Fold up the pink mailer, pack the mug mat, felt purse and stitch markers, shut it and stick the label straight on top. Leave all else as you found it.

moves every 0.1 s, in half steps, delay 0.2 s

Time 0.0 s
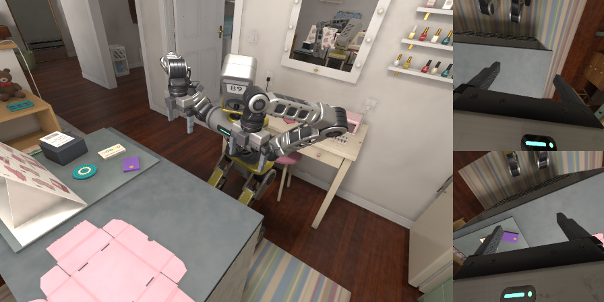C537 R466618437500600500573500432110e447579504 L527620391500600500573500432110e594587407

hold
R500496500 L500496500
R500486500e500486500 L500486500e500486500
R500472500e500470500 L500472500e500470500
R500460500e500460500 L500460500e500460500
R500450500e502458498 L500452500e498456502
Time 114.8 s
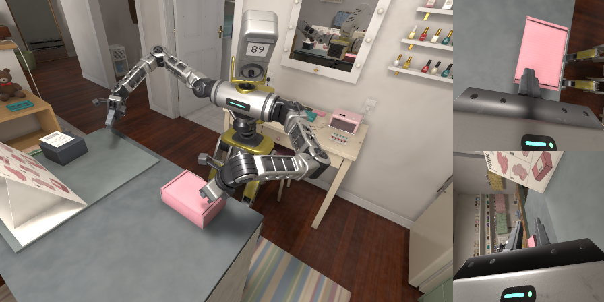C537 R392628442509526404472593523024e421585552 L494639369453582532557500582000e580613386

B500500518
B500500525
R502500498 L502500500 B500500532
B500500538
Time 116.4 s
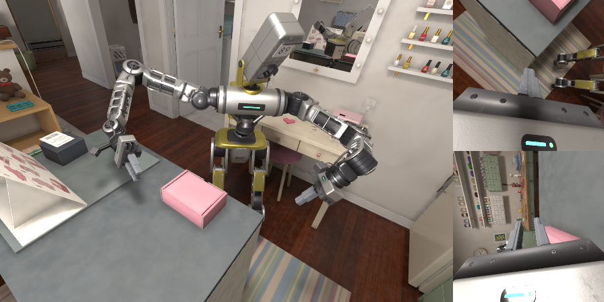C537 R448628372561526425464593503024e411585483 L574639367443582501502501600000e633613426

B500500585
B500500584
B500500584
B500500582
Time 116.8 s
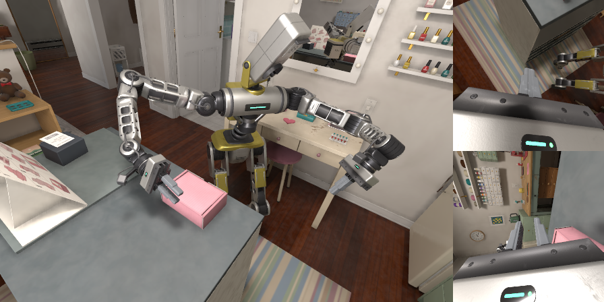C537 R483629353578526443464593494024e419585452 L606639381445582486477501597000e649613453

B500500580
L500500500 B500500578
B500500575
B500500570
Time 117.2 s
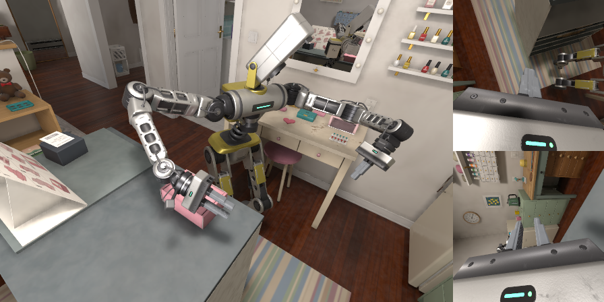C537 R520629345589526463467593486024e434585424 L632639401450582473454501589000e657613482

R498500500 B500500566
B500500562
B500500556
L500500498 B500500550
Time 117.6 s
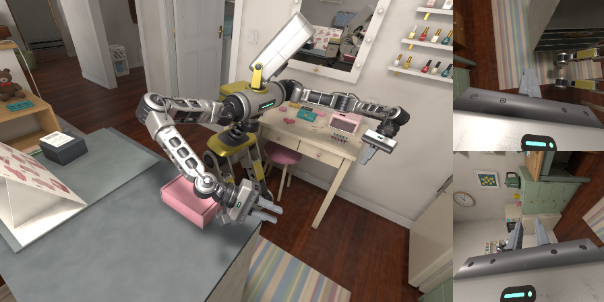C537 R552629345595526483471593479024e452585404 L650639423456582463436501577000e657613508

R498500498 B500500545
B500500539
R498500500 B500500532
B500500525
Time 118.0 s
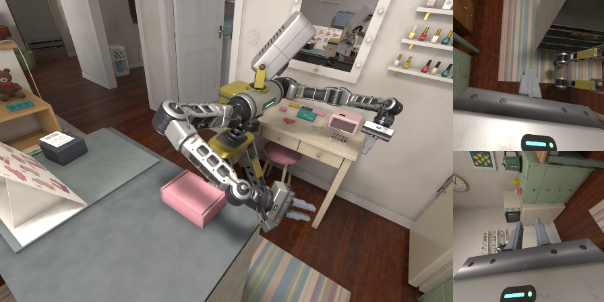C537 R575628348597526497474593475024e468585392 L660639441462582457426500567000e654613526

L498500498 B500500518
R498500498 B500500511
hold
B497500500
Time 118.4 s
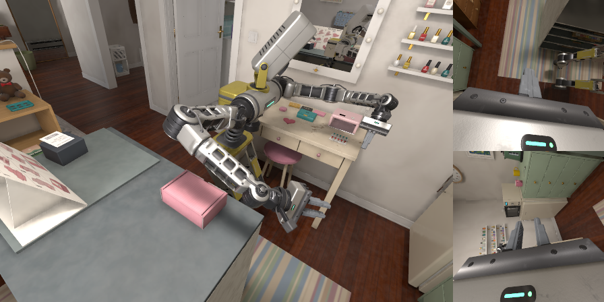C537 R585628352597526503476593473024e477585387 L664639449465582455421501562000e652613536

B491500499
R498498502 B484500500
B478500500
B472500500
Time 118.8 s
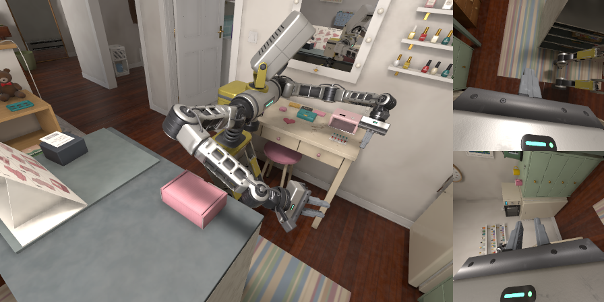C537 R583629353597526504476593473024e476585388 L662639451465582455421500561000e650613537

B467500499
B462500499
B457500500
B451500500
